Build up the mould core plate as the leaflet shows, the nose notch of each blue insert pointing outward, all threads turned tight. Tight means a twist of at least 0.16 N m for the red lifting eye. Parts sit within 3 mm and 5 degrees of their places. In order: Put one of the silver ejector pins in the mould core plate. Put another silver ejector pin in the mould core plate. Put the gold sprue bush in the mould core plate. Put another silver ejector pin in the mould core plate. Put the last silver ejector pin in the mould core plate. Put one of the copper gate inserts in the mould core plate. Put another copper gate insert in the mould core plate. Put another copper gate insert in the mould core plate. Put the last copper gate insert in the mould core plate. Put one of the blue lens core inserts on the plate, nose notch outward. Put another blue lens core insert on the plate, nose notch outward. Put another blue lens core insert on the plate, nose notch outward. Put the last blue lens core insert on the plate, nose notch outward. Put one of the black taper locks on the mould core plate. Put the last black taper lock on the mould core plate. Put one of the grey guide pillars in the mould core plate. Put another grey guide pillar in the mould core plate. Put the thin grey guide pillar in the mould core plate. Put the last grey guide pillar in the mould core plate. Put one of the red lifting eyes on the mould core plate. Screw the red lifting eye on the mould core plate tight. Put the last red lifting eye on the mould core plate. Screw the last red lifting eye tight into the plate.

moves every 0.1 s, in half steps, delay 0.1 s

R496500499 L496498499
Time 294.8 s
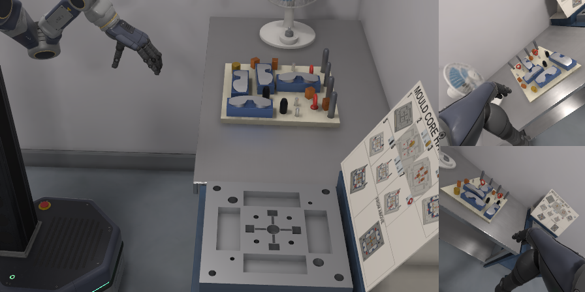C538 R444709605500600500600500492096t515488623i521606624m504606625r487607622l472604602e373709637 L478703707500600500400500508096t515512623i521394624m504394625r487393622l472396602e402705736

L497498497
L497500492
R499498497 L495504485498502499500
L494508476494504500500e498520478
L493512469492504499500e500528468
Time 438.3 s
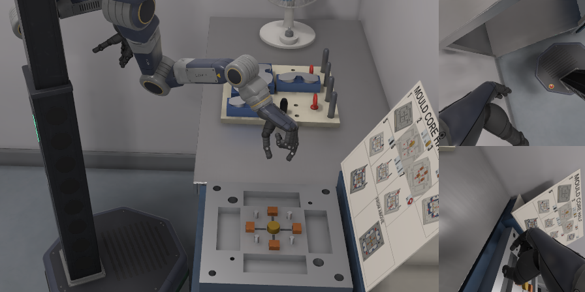C538 R539743555493592460599501486021t515522624i515572625m506543574r490541566l479539559e457723616 L408755695433573487435434463096t515512623i521394624m504394625r487393622l472396602e353709669

R508498604511496500500e478482539
R505498605511496500500
R503498605513496501500
R503496605511496500500
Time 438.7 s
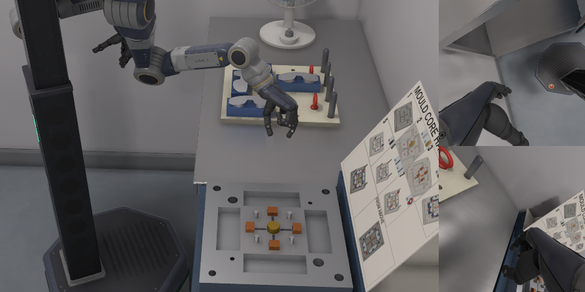C538 R541743579494594468599502488021t515522624i515572625m506543574r490541566l479539559e451719624 L408755695433573487435434463096t515512623i521394624m504394625r487393622l472396602e353709669

R502496607512496498500
R501498606512496498500e477478530
R498498602511496500500e479476530
R497498604511496500500e481478527
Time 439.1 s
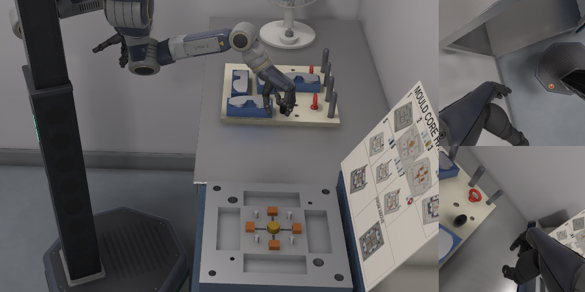C538 R542742604496597476600502491021t515522624i515572625m506543574r490541566l479539559e446715630 L408755695433573487435434463096t515512623i521394624m504394625r487393622l472396602e353709669

R494498605512496498500e480480522
R492496605512496498500e482480523
R491498604512496498500e485480522
R491500604512496498500e486480518
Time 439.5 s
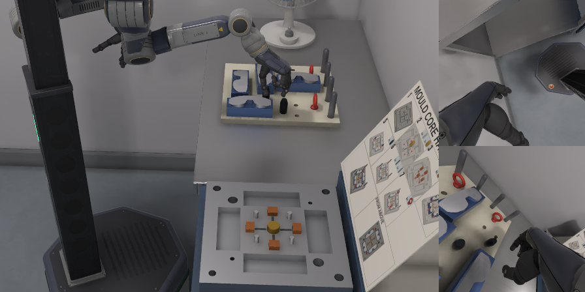C538 R541742628497599483600502495021t515522624i515572625m506543574r490541566l479539559e441710635 L408755695433573487435434463096t515512623i521394624m504394625r487393622l472396602e353709669

R489500603511498500500
R487502602512498498500
R485508602512496498500
R484512599510496497500
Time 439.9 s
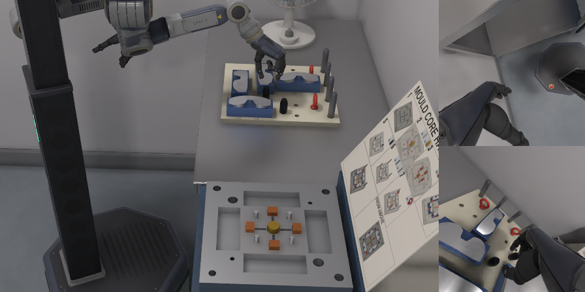C538 R538742652498600492600501497021t515522624i515572625m506543574r490541566l479539559e439706639 L408755695433573487435434463096t515512623i521394624m504394625r487393622l472396602e353709669

R485514587510496497500e495486513
R487516570509498499500
R490522548506498500500
R494522526
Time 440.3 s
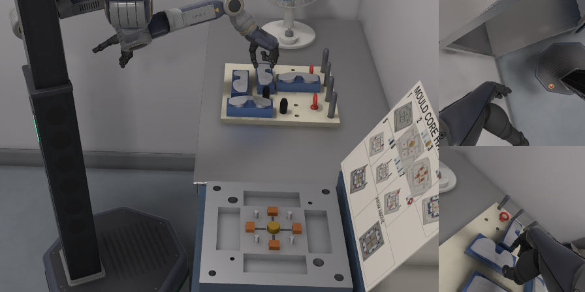C538 R535746672499600498600501499021t515522624i515572625m506543574r490541566l479539559e438704642 L408755695433573487435434463096t515512623i521394624m504394625r487393622l472396602e353709669

R496512509503500499500
hold
hold
R499500497
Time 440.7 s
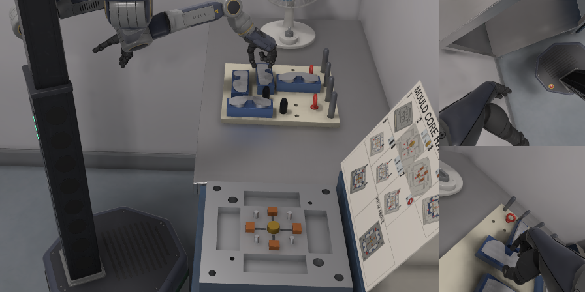C538 R535749676500600500600500500021t515522624i515572625m506543574r490541566l479539559e438704641 L408755695433573487435434463096t515512623i521394624m504394625r487393622l472396602e353709669

hold
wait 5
R500498496
hold
hold
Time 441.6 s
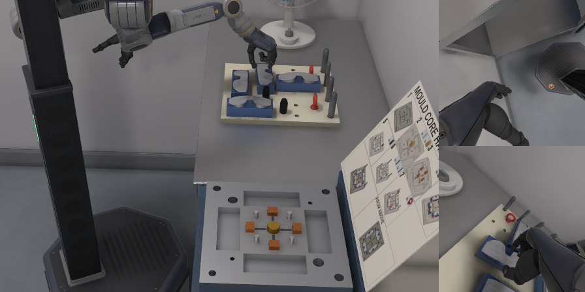C538 R535749676500600500600500500021t515522624i515572625m506543574r490541566l479539559e438704641 L408755695433573487435434463096t515512623i521394624m504394625r487393622l472396602e353709669

hold
R497504497500498500500
R496510494
R498516495501498498500
R499520497
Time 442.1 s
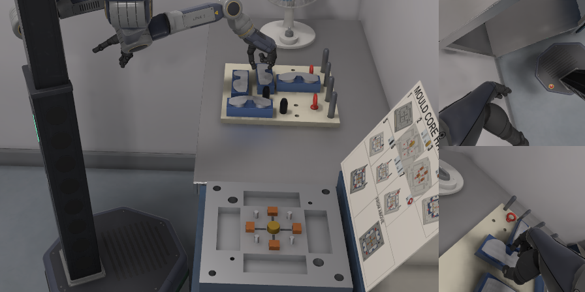C538 R534750675500600500600501501021t515522624i515572625m506543574r490541566l479539559e438705641 L408755695433573487435434463096t515512623i521394624m504394625r487393622l472396602e353709669

R499518497
R499512497
R499506497
hold
